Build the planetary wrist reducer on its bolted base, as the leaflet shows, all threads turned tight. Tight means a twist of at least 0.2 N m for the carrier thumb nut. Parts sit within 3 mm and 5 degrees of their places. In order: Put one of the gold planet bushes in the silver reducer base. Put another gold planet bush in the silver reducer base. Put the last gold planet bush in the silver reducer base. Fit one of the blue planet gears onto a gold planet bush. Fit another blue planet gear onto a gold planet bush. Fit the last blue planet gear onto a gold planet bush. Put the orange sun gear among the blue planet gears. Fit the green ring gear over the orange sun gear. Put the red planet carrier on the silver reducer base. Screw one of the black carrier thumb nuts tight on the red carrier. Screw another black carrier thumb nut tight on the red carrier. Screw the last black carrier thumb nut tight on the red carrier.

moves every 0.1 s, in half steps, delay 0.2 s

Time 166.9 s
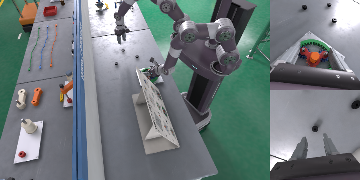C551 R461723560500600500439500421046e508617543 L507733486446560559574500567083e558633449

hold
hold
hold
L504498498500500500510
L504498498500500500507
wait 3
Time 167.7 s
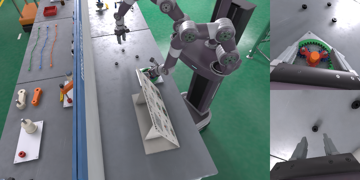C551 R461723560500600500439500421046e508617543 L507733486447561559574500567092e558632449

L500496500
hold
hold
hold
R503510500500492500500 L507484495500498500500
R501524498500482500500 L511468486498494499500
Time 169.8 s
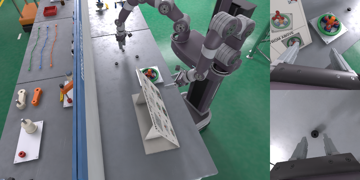C551 R461735559500600500462500408046e504625545 L540719442439570537552500585090e585610425

hold
R504508498
R507520498
R508526496
R505528497502498501500
R504522498
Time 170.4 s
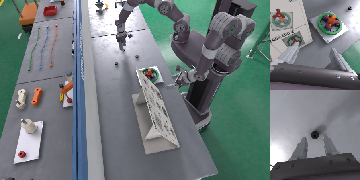C551 R461738559500600500462500408046e503626545 L541719441439571537552500586090e585610425

R504514498
R504508498
R503504500
hold
hold
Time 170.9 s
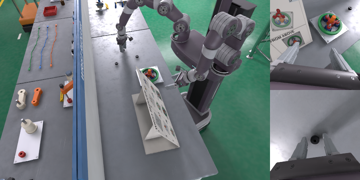C551 R462744559500600500463500407046e501629545 L541719441439571537552500586090e585610425

R503496500500500500460
R503496500500500500460
R501498498500500500466
hold
hold
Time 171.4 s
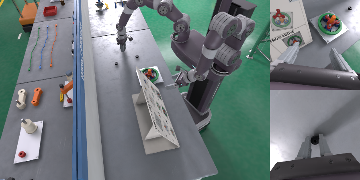C551 R462744559500600500463500407025e501630546 L541719441439571537552500586090e585610425

hold
R504478498
R505458494500496500500
R514444476500488500500
R526440455500482500500
R538444433500476500500
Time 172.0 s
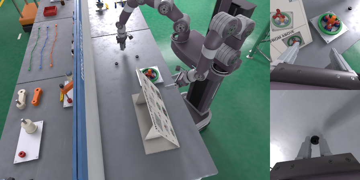C551 R462738558500600500465500406025e503626545 L541719441439571537552500586090e585610425

R547454417498474499500
R549464408498472499500
R551472405498472499500
R552478403498474499500
R554482402498474499500
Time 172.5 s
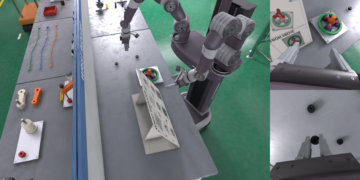C551 R472726538499600501487501401025e511612533 L541719441439571537552500586090e585610425

R554486402498472499500
R554490402498472499500
R553494399498472499500
R553496399498472499500
R554500402497474497500
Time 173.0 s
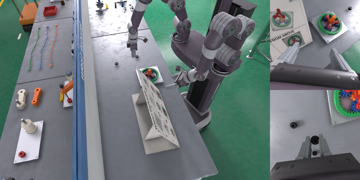C551 R486723512499600501512501401025e520605518 L541719441439571537552500586090e585610425

R554502402497474497500
R552508403497474500500
R549512408497474500500
R539516429497478497500
R527516450497486497500
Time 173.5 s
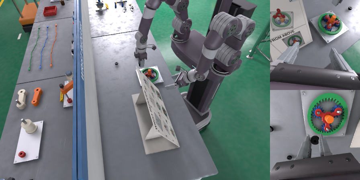C551 R499724487499600501536501407025e527603503 L541719441439571537552500586090e585610425

R516512474497492500500
R506504492
R502498501500500500500
R502498501
hold
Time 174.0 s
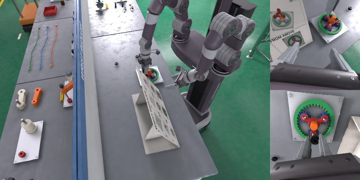C551 R504727478500600500544500410025e528606495 L541719441439571537552500586090e585610425

hold
R499498504
R498498509
R500502510
R501506506
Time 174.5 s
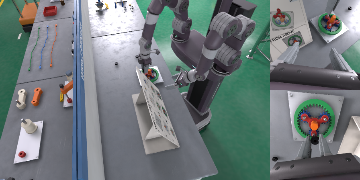C551 R504727478500600500544500410025e528606496 L541719441439571537552500586090e585610425

R502510501
R500510500
R502508501
R502508501
R502510501
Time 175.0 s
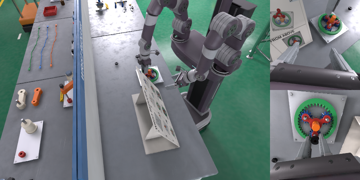C551 R503729479500600500544500410025e527607495 L541719441439571537552500586090e585610425

R502510501
R502498501
hold
hold
hold
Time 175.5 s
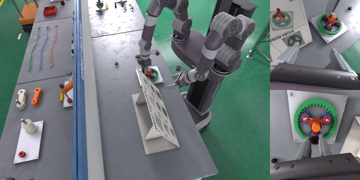C551 R503729479500600500544500410025e526608495 L541719441439571537552500586090e585610425

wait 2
R503500503
R506500502
R505502504
R496502502
R496500499
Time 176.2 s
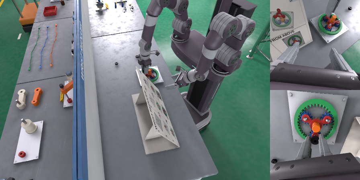C551 R504730479500600500544500410025e526608495 L541719441439571537552500586090e585610425

R501500496
R503500497
R499500504
R497500503
R497500497
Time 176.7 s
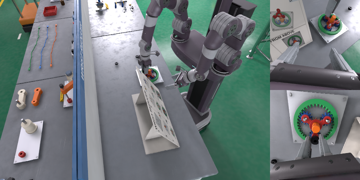C551 R504730479500600500544500410025e526608494 L541719441439571537552500586090e585610425

R498502496
R498502499
R500500500
hold
hold
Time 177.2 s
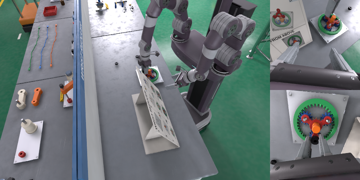C551 R504731479500600500544500410025e525609494 L541719441439571537552500586090e585610425

hold
R500502500
R500508500
R500510500
R500498500
hold
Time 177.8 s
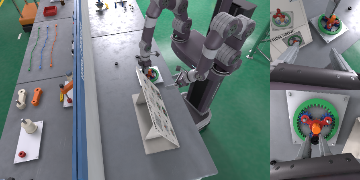C551 R504732479500600500544500410025e525609494 L541719441439570537552500586090e585610425

hold
hold
hold
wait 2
R500498500500506500500
R500498500498540499500
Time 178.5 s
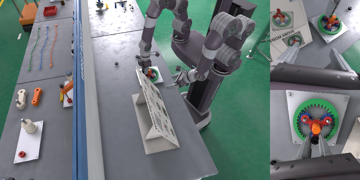C551 R504732479500600500544500410025e525609494 L541719441439571537552500586090e585610425

R500498500497576500500
R500498500497592500500
R500500503498596499500
R500500503498596499500
R500500503497588500512
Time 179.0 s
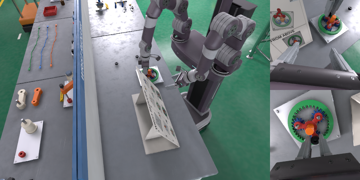C551 R504732479500600500491500400025e525609494 L541719441439570537552500586090e585610425

R501500506497544500500
R501500506500494500500
R503498503500468500500
R503498500500464500500
R502498501500464500500
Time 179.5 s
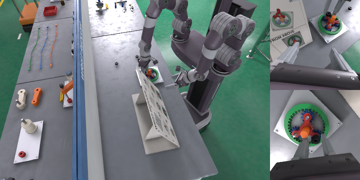C551 R504732479500600500454500411037e525610494 L541719441439571537552500586090e585610425

R502498501500458500500
R502498501500434503500
R502498501500408503500
R502498501502394501500
R502498501502390501500
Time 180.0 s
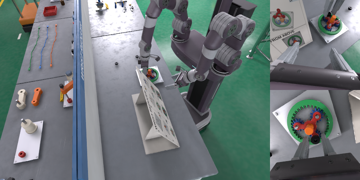C551 R504732479500600500502500400037e525609494 L541719441439571537552500586090e585610425

R503500500502392501500
R502500501502406501483
R502498501500480500500
R503498500498562499500
R503498500498602499500
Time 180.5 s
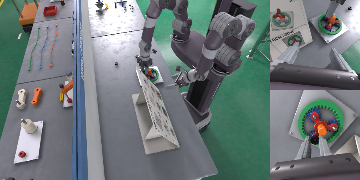C551 R504732479500600500579500438026e525610494 L541719441439571537552500586090e585610425

R503498500498610499500
R502498501498610499490
R502498501498612499500
R502498501498610499500
R502498504497594500512
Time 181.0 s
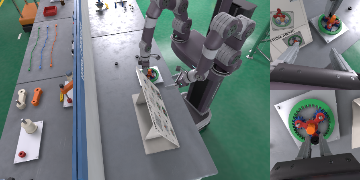C551 R504732479500600500498500400025e525610494 L541719441439570537552500586090e585610425

R502498504497520500500
R500496503499444502500
R502498501500428500500
R503500500500448500500
R503500500500462500500
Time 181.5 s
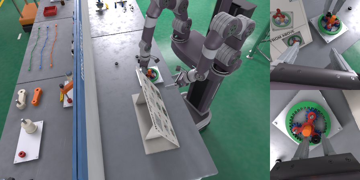C551 R504732479499600500477500403037e525609494 L541719441439571537552500586090e585610425

R502498501500464500500
R502498501500464500500
R502498501502458501500
R502498501502434501500
R502498501502408501500
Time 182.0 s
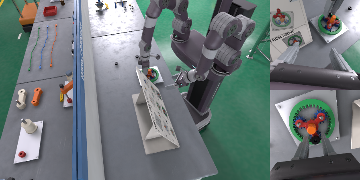C551 R504732479500600499514499401037e525610495 L541719441439571537552500586090e585610425

R502498501502394501500
R502498501500406500483
R502498501500482500500
R502498501500562500500
R503500500498600499492
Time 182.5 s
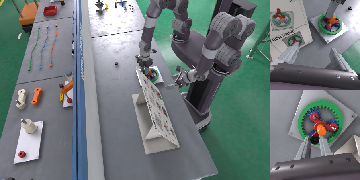C551 R504732479500600500578500438025e525610494 L541719441439571537552500586090e585610425

R503500500498608499500
R502498501498610499500
R502498501498610499500
R503498503498610499500
R502498504497594500512
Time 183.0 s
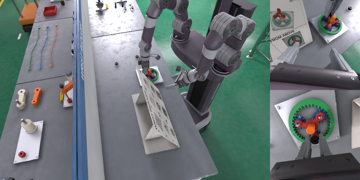C551 R504732479500600500498500400025e525610494 L541719441439570537552500586090e585610425

R502498504497520500500
R500498503500444500500
R502498501500430500500
R501498498500448500500
R501498498500460500500
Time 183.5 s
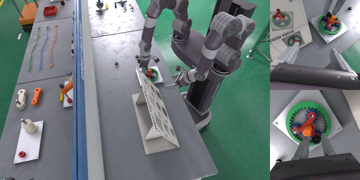C551 R504732480500600500477500403037e526610495 L541719441439571537552500586090e585610425

R500500500502464501500
R502500501500464503500
R502498501499460502500
R502498501500434500500
R502498501502408501500
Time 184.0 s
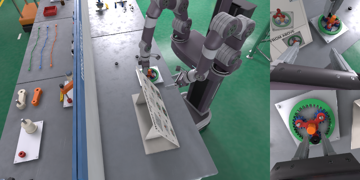C551 R504732479500600500515500401037e526610494 L541719441439571537552500586090e585610425

R502498501502394501500
R502498501502406501483
R502498501500482500500
R502498501498562499500
R503498500498602499500
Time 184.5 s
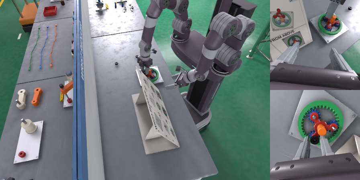C551 R504732479500600500579500438026e526610495 L541719441439571537552500586090e585610425

R503498500498610499500
R502498501498610499500
R502498501498610499490
R502498501498608499500e494496498
R502498504497598500511
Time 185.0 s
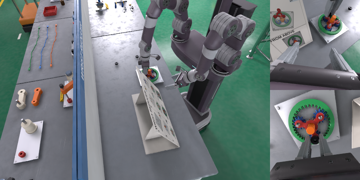C551 R504732479500600500498500400026e526610494 L541719441439570537552500586090e585610425

R502498504497550500500
R502498504500496500500
R502498501500468500500
R503498500500462500500
R502498501500464500500
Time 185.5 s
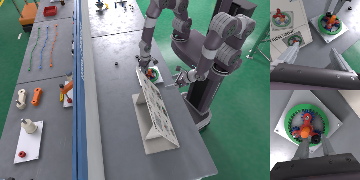C551 R504732479500600500454500411037e525609494 L541719441439571537552500586090e585610424

R502498501500460500500
R502498501499434502500
R502498501500406503500
R502500501502394501500
R500500500502392501500
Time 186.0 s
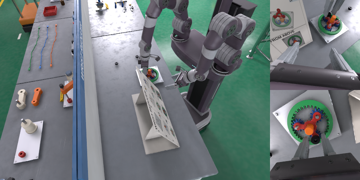C551 R504732479500600499502499400037e525609494 L541719441439571537552500586090e585610424

R502498501502398501500
R502498501502412501500
R502498501500446500500
R502498501500480500500
hold
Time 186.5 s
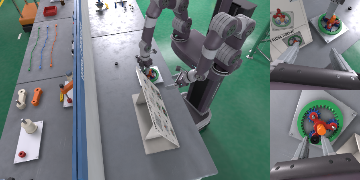C551 R504732479500600500579500438037e525609494 L541719441439571537552500586090e585610424

hold
hold
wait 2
R502500504
hold
hold
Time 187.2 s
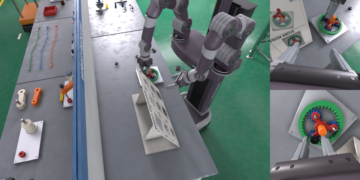C551 R504732479500600500581500441037e525609494 L541719441439571537552500586090e585610424

hold
R502498501500542500483
R502498501498586499500
R500498500498604499500
R500498500498606499500
R499498502498604499492
